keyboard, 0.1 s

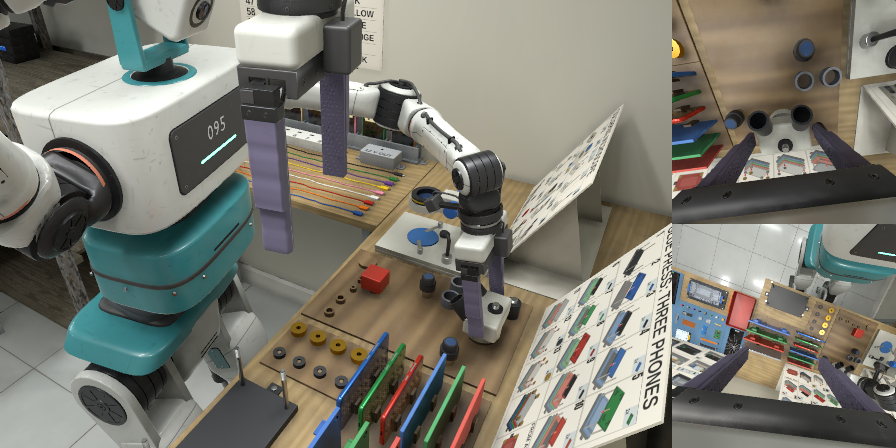R -29 247 420, 0 100 0, 33 0 94, 128. L 253 633 680, 17 98 -10, 51 0 86, 105. Base. Camera 1503, -1 55 83, 100 2 0

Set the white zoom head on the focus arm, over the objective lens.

L> f1
